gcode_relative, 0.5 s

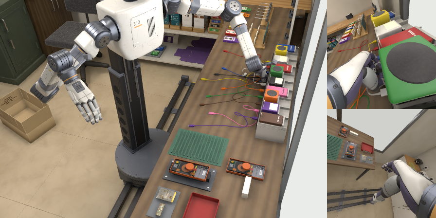R 360 -478 372, 0 0 -100, 100 0 0, 96, tips 15 -12 123, 21 106 124, 4 106 125, -13 107 122, -28 104 102. L 489 553 28, 24 21 -95, 55 -83 -4, 4, tips 16 -34 106, 19 -60 109, 6 -45 62, -11 -43 56, -22 -42 51. Base. Camera 1320 -882 1237, -58 47 -66, 67 74 -6

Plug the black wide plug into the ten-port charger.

T2 G91 G1 X-3.3 Y-1.4 Z8.0 A0.0 B0.0 C-0.3 S11.5
T2 M100 (thumb) -0.2 8.1 1.5
T2 M100 (index) -1.4 -8.2 1.8
T2 M100 (middle) 0.0 1.0 3.6
T2 M100 (ring) 0.2 1.6 2.8
T2 M100 (little) -0.5 0.5 2.1
